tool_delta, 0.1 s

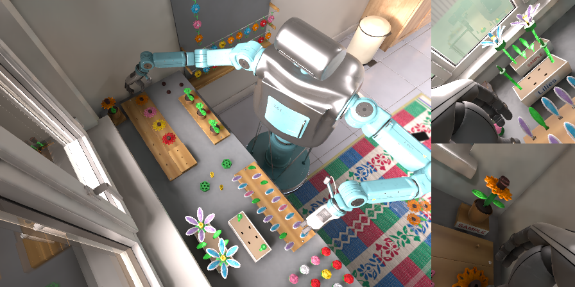R -470 1146 942, 0 100 0, -100 0 -8, 39, tips 15 20 124, 24 74 125, 6 74 125. L 320 1045 206, 0 100 0, 79 0 61, 28, tips 15 -25 124, 24 -68 126, 6 -68 125. Base. Camera 1248, -3 88 47, 100 3 0

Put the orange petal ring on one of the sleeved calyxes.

R500500500500500500499t500500500i500501500m500500500 L501499500500500500499t500501500i500500500m500500500
